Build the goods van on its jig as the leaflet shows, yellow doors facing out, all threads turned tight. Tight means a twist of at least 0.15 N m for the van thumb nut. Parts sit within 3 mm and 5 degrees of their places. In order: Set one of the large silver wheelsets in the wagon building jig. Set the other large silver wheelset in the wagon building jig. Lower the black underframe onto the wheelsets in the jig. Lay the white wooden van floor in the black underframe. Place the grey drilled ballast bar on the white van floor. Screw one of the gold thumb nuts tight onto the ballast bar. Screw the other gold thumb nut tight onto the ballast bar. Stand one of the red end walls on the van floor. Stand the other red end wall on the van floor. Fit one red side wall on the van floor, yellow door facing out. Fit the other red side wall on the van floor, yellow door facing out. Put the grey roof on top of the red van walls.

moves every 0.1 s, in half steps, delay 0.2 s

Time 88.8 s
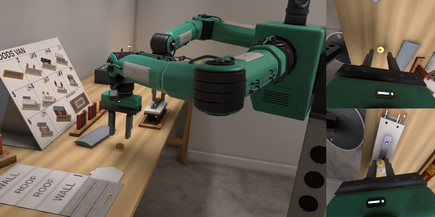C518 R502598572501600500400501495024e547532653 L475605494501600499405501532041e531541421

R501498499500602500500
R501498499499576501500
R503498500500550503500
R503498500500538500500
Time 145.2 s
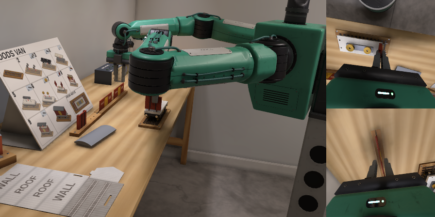C518 R459595622500600500598500481021e547531653 L499592548501600500478500402005e496543455

L503500500
L503502500
hold
L503500500
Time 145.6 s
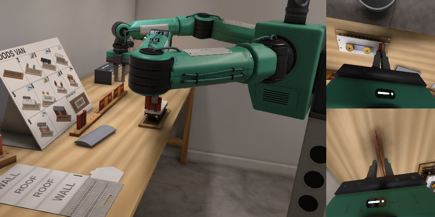C518 R459595622500600500598500481021e547531653 L499593547501600500478500402005e496543455

L504502501
L503504503
L501502501
L503502500
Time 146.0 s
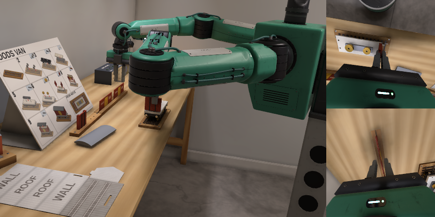C518 R459595622500600500598500481021e547531653 L499594547501600500478500402005e496544455

L503498500
hold
hold
hold
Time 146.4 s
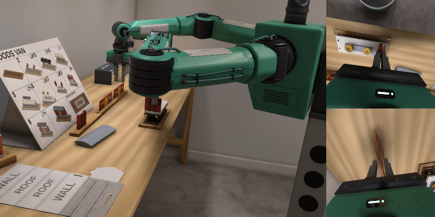C518 R459595622500600500598500481021e547531653 L499594547501600500478500402005e496544455

hold
hold
L504498501500500500513
hold
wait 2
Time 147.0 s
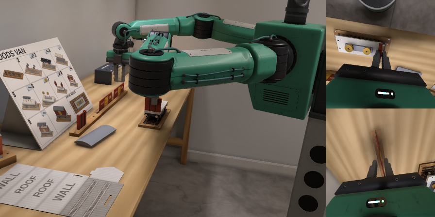C518 R459595622500600500598500481021e547531653 L499594547501600500478500402018e496544455

L503484500
L501458499500496503500
L480446492500480503500
L444456480500456500500
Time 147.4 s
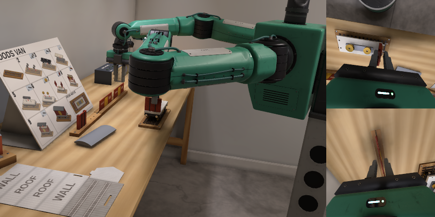C518 R459595622500600500598500481021e547531653 L499590547500600500479500402018e496542455

L417476471500438500500
L404496464500426500500
L406508465500422500500
L407512467499420501500e504498493
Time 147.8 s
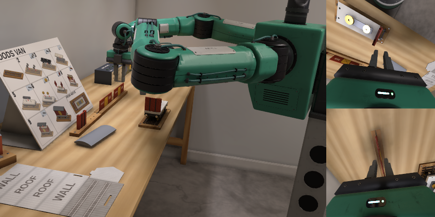C518 R459595622500600500598500481021e547531653 L482584541500600500523500403018e499541450

L407512467499418501506
L407512467499420501500
L410514467499424501500
L414514468499432501500
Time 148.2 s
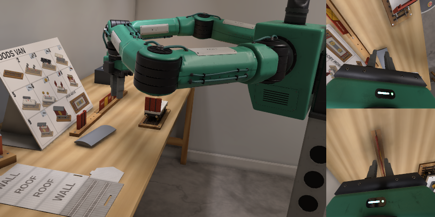C518 R459595622500600500598500481021e547531653 L461588533501600499576499435024e500541449

L426514473500444500500
L442516480500458503500
L461514485500474503500
L481510493499486501500
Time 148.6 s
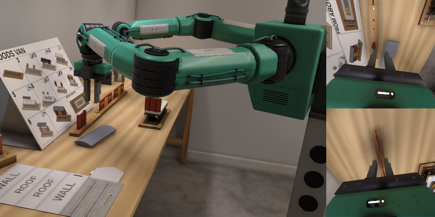C518 R459595622500600500598500481021e547531653 L444591527501600499596499473024e498543451

L493506499499494501500
L497504500
L500502500500500500500
hold
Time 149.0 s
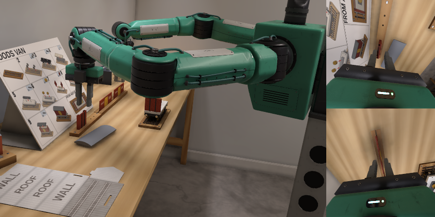C518 R459595622500600500598500481021e547531653 L441594526500600499598500480024e498544452

hold
hold
L503510500
L503522500500498500500e499502501
L501532501
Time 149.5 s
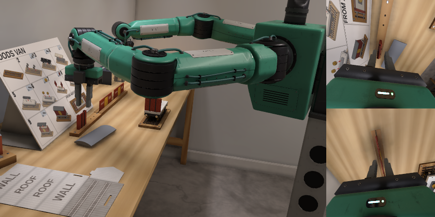C518 R459595622500600500598500481021e547531653 L441594526500600499598499480024e498544452

L501536501
L504532501
L503522500
L501508501
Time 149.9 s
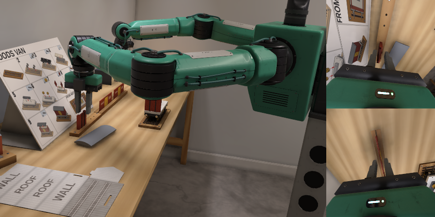C518 R459595622500600500598500481021e547531653 L441601526501600499598499481024e498545452

hold
hold
L503496500500500500477
hold
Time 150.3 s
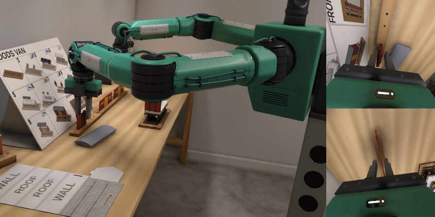C518 R459595622500600500598500481021e547531653 L441604526501600499598499481024e498546452

L503498500
hold
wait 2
L504466501
L506434503500494500500
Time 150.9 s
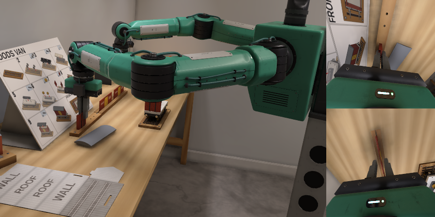C518 R459595622500600500598500481021e547531653 L441604526501600499598499481005e498546452

L517410514500478500500
L535404530500464500500
L556424551500454500500
Re497504492 L576454568500448500500e485484524
